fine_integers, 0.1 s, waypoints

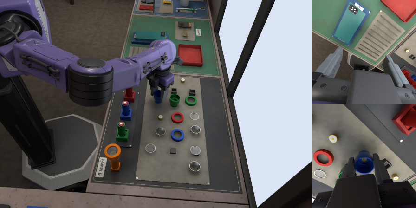R 481 -292 49, 0 0 -100, -47 88 0, 41. L 581 82 230, 0 0 -100, 0 -100 0, 94. Base. Camera 224 -873 722, 26 60 -75, 94 -35 4
48112,-29168,4874,7633,-30421,24,4088,58146,8193,22988,-31410,1,11,9400,0,0,0

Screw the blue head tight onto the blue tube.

47032,-29332,10770,16937,-26426,42,3399,58116,8206,23025,-31413,0,0,9400,-11,1,2
